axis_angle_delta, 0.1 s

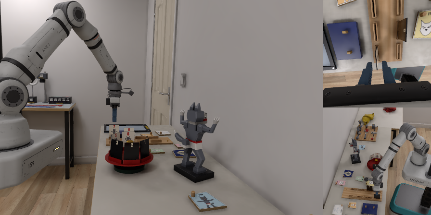R 298 492 119, 0 0 -100, 27 -96 0, 22. Camera 579 -691 351, -3 99 -13, 100 3 5

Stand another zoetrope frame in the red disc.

position: 0.1 0.0 -0.4; rotation: 0.99 0.13 0.11 0.3
